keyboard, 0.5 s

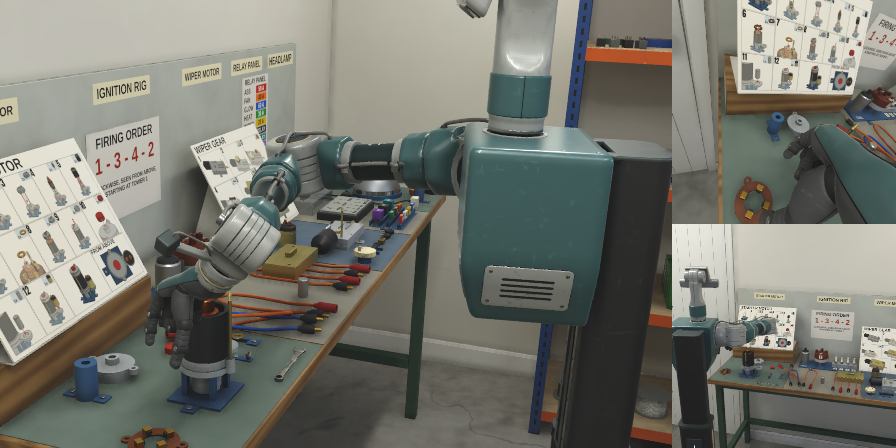R -229 501 1046, -25 95 -18, -60 0 80, 46, tips 15 5 125, 15 89 126, 6 43 74, -10 40 66, -21 39 59. Base. Camera 656, 1 28 96, 100 -4 0

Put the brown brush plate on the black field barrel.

> a1 f88 s5 z6
